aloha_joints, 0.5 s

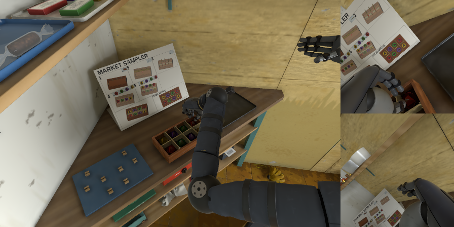R joints 78 24 -51 144 25 -104 146, 440 3 418, 52 84 -19, 85 -53 0, 96, tips 15 -12 123, 21 106 124, 4 106 125, -13 107 122, -28 104 102. L joints 52 43 -47 98 32 -83 48, 625 277 82, 2 6 -100, -98 -20 -4, 13, tips 15 -33 124, 24 -61 125, 6 -61 125, -9 -40 66, -22 -39 59. Torso joints 658. Camera 125 591 693, 65 -26 -71, -41 -91 -3
[0.902, 0.755, -0.823, 1.710, 0.566, -1.451, 0.841, 0.14, 0.015, -0.033, 0.124, 0.024, -0.061, 0.125, 0.006, -0.061, 0.125, -0.009, -0.040, 0.066, -0.022, -0.039, 0.059, 1.361, 0.421, -0.892, 2.509, 0.436, -1.808, 2.551, 1.00, 0.015, -0.012, 0.123, 0.021, 0.106, 0.124, 0.004, 0.106, 0.125, -0.013, 0.107, 0.122, -0.028, 0.104, 0.102, 0.658]

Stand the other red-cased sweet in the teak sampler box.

[0.869, 0.750, -0.830, 1.696, 0.534, -1.421, 0.866, 0.15, 0.015, -0.032, 0.124, 0.024, -0.061, 0.125, 0.006, -0.061, 0.125, -0.010, -0.040, 0.065, -0.021, -0.039, 0.059, 1.361, 0.421, -0.892, 2.508, 0.435, -1.808, 2.551, 1.00, 0.015, -0.012, 0.123, 0.021, 0.106, 0.124, 0.004, 0.106, 0.125, -0.013, 0.107, 0.122, -0.028, 0.104, 0.102, 0.658]
